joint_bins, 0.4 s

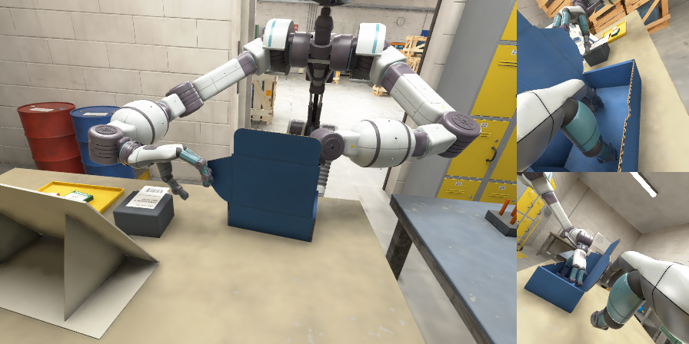R joints 82 37 -50 52 136 -86 -92, 821 -225 133, -4 65 -76, -4 76 65, 70, tips 21 13 153, 30 103 155, 6 103 155. L joints 84 37 -76 103 55 -53 15, 699 -13 23, 1 -1 -100, -63 78 -1, 92, tips 22 -2 154, 30 -113 155, 6 -114 154. Torso joints 460. Base. Camera 1394 99 498, -87 -23 -44, -28 96 6

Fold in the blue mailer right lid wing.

104 147 135 169 140 145 131 167 128 126 128 128 130 128 128 130 128 127 127 128 125 128 130 126 167 128 122 128 128 132 128 128 131 128 127 128 128 128
